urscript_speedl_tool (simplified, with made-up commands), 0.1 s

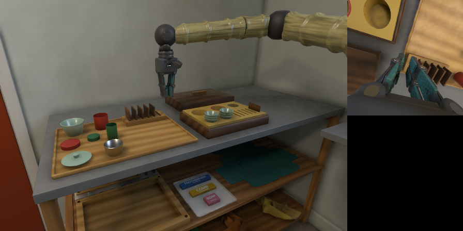R -31 220 861, 1 100 0, -89 0 -46, 16. Camera 349, 0 36 93, 100 1 0

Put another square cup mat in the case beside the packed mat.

speedl(in_tool([-0.075, 0.136, 0.045, 0.00, 0.00, 0.00]), a=5)
rq_move(219)
